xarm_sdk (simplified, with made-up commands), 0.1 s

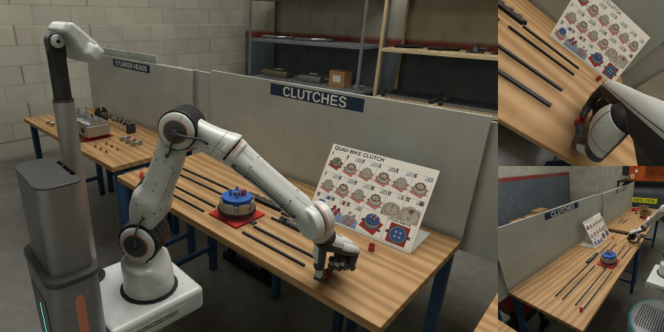R 478 -348 8, 0 1 -100, 100 7 0, 3, tips 24 48 153, 25 83 156, 9 62 98, -14 57 87, -30 56 78. Base. Camera -380 -932 755, 62 69 -36, 75 -66 2
arm.set_servo_cartesian([477.9, -347.9, 7.7, -180.0, -0.6, 93.8])
arm.set_gripper_position(21)
arm.move_thumb(24.3, 48.0, 153.4)
arm.move_index(25.5, 83.4, 155.8)
arm.move_middle(9.1, 61.8, 97.6)
arm.move_ring(-13.7, 56.7, 87.3)
arm.move_little(-29.8, 56.3, 78.2)
base.move(0.0, 0.0, 0.0)

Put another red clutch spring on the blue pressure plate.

arm.set_gripper_position(0)
arm.move_thumb(25.4, 56.8, 150.3)
arm.move_index(26.5, 74.7, 152.4)
arm.move_middle(9.1, 61.8, 93.7)
arm.move_ring(-13.7, 57.7, 83.3)
arm.move_little(-29.8, 57.3, 75.3)
base.move(0.0, 0.2, 0.0)
